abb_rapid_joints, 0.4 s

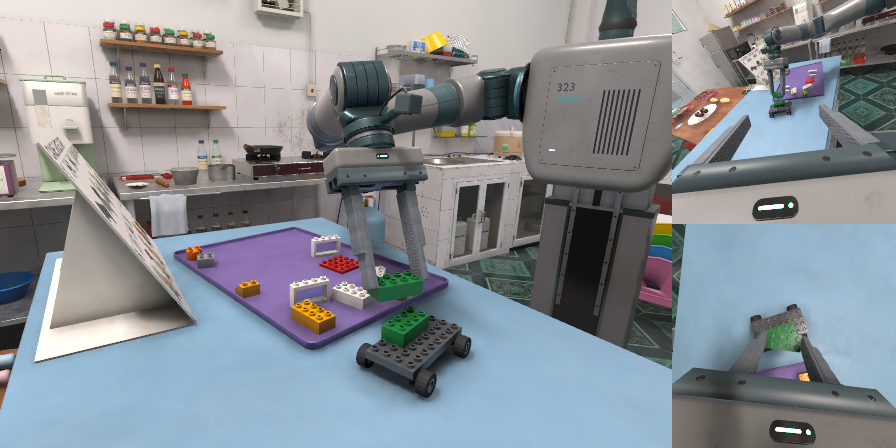R joints 76 30 -71 89 -97 76 -12, 708 -66 943, 17 40 -90, 92 -38 0, 62. L joints 31 56 -2 106 -61 79 -53, 562 304 1109, 25 -90 -35, -97 -20 -17, 128. Torso joints 685. Base. Camera 1102 204 1135, -70 -67 -26, -69 72 1
T_ROB_R: MoveAbsJ [76.4,30.1,-71.4,89.0,-97.0,75.7,-12.1], vmax, fine, tool0;
T_ROB_R: g_MoveTo 62.3;
T_ROB_L: MoveAbsJ [30.8,55.5,-1.5,106.0,-61.4,78.8,-53.2], vmax, fine, tool0;
T_ROB_L: g_MoveTo 128.0;
Set_torso [684.8];
Set_base [0.0,0.0,0.0];

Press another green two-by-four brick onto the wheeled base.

T_ROB_R: MoveAbsJ [76.6,23.4,-71.5,78.7,-90.6,78.3,-34.7], vmax, fine, tool0;
T_ROB_R: g_MoveTo 52.2;
Set_base [-0.2,0.1,0.0];
